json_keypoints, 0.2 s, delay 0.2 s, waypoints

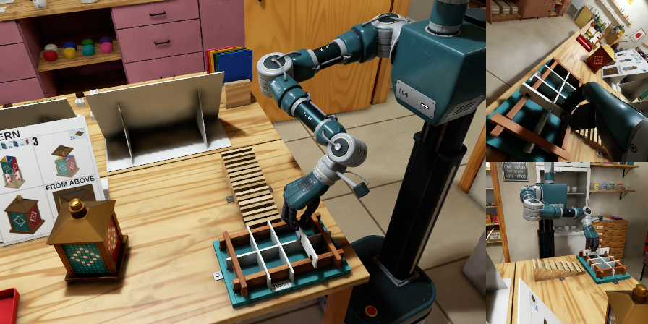R 505 99 90, 4 -2 -100, 99 -13 4, 0, tips 15 41 124, 23 56 125, 6 55 126, -10 42 56, -22 42 51. Base. Camera 905 638 849, -33 -69 -64, -89 45 -3
{"arm": {"points": [500.0, 102.3, 209.9, 494.6, 100.7, 89.6, 514.4, 98.1, 90.4], "thumb": [15.0, 40.6, 124.5], "index": [23.5, 55.8, 125.5], "middle": [6.4, 55.3, 125.6], "ring": [-10.5, 42.4, 55.9], "little": [-22.0, 41.7, 51.0]}, "base": [0.0, 0.0, 0.000]}

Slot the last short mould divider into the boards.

{"arm": {"points": [500.0, 102.4, 195.9, 494.2, 100.9, 75.6, 514.8, 97.9, 76.5], "thumb": [16.9, 57.1, 118.1], "index": [21.9, 47.8, 122.6], "middle": [5.7, 46.8, 121.7], "ring": [-9.8, 41.9, 56.2], "little": [-21.3, 40.8, 51.8]}, "base": [0.0, -0.1, 0.000]}
